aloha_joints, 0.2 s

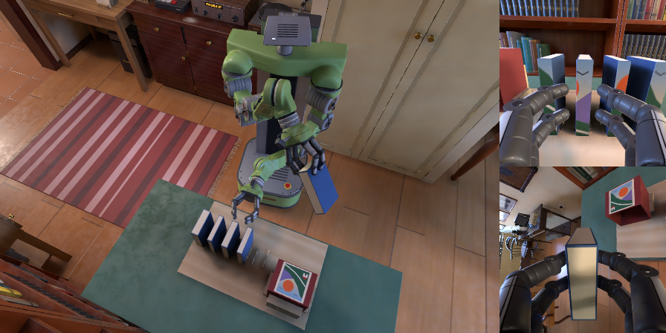R joints -32 79 54 17 148 122 -77, 602 181 434, 55 56 -63, -6 -72 -69, 27, tips 18 -21 146, 18 22 146, -18 22 146, -18 -21 146. L joints -29 -13 60 73 -26 -41 132, 672 -30 107, 99 -15 0, -15 -99 0, 34, tips 18 25 146, 18 -25 147, -18 -25 147, -18 25 147. Torso joints 425. Base. Camera 1097 122 1199, -51 -14 -85, -24 97 -1
[-0.507, -0.233, 1.046, 1.282, -0.450, -0.723, 2.302, 0.27, 0.018, 0.025, 0.146, 0.018, -0.025, 0.147, -0.018, -0.025, 0.147, -0.018, 0.025, 0.147, -0.560, 1.371, 0.948, 0.292, 2.586, 2.137, -1.337, 0.21, 0.018, -0.021, 0.146, 0.018, 0.022, 0.146, -0.018, 0.022, 0.146, -0.018, -0.021, 0.146, 0.425, 0.000, 0.000, 0.000]

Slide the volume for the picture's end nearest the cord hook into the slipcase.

[-0.499, -0.172, 1.028, 1.231, -0.449, -0.710, 2.298, 0.27, 0.018, 0.025, 0.147, 0.018, -0.025, 0.146, -0.018, -0.025, 0.146, -0.018, 0.025, 0.146, -0.559, 1.366, 0.952, 0.297, 2.589, 2.136, -1.335, 0.10, 0.018, 0.007, 0.133, 0.018, -0.018, 0.123, -0.018, -0.018, 0.123, -0.018, 0.017, 0.125, 0.425, 0.000, 0.000, 0.000]
